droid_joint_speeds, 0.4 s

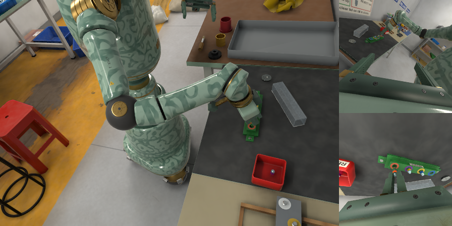R joints 29 56 -28 100 82 -86 -149, 503 -379 55, 35 11 -93, -31 95 0, 9. L joints 54 62 -75 132 121 -24 147, 334 48 199, 7 -96 -28, -94 -15 31, 110. Torso joints 346. Base. Camera 398 -884 682, -20 64 -74, 98 10 -18

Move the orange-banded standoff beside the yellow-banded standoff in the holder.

[-0.02, -0.03, -0.01, -0.05, -0.04, 0.05, -0.07, 0.95, 0.00, 0.00, 0.00, 0.00, 0.00, 0.00, 0.00, 0.00, 0.000, 0.000, 0.000, 0.000]
